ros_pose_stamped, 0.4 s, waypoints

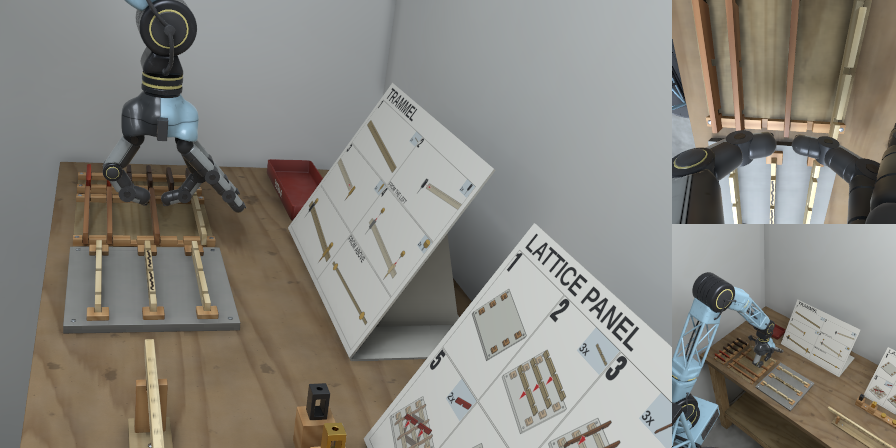R 568 -170 57, -2 1 -100, 96 -29 -2, 16, tips 0 -21 158, 30 123 158, 0 19 161, -30 125 157. Camera 115 -1386 569, 51 78 -38, 86 -50 11
pose: {position: {x: 0.5683, y: -0.1701, z: 0.0567}, orientation: {x: -0.802, y: -0.597, z: 0.002, w: 0.010}}
gripper: {position: 0.0161}
thumb: {thumb_x: 0.0000, thumb_y: -0.0205, thumb_z: 0.1581}
index: {index_x: 0.0303, index_y: 0.1233, index_z: 0.1583}
middle: {middle_x: 0.0000, middle_y: 0.0189, middle_z: 0.1606}
ring: {ring_x: -0.0303, ring_y: 0.1247, ring_z: 0.1570}

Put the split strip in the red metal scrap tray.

pose: {position: {x: 0.5166, y: -0.3056, z: 0.0490}, orientation: {x: -0.804, y: -0.595, z: 0.001, w: 0.000}}
gripper: {position: 0.0162}
thumb: {thumb_x: 0.0000, thumb_y: -0.0210, thumb_z: 0.1582}
index: {index_x: 0.0303, index_y: 0.1249, index_z: 0.1568}
middle: {middle_x: 0.0000, middle_y: 0.0190, middle_z: 0.1605}
ring: {ring_x: -0.0303, ring_y: 0.1248, ring_z: 0.1573}
